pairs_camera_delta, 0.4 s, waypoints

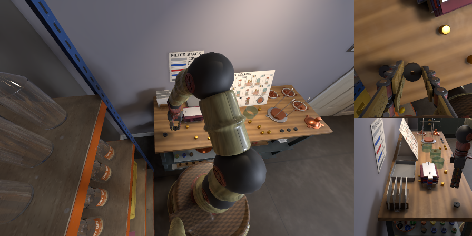R -11 67 942, 1 56 83, 98 15 -11, 33. Base. Camera 924, 0 -56 -83

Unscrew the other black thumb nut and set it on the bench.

position x=+0 y=+37 z=+55 rotation rx=+0.0 ry=-0.1 rz=+0.3 grip=-7 | base forward=+0 left=+0 turn_left=+0.0
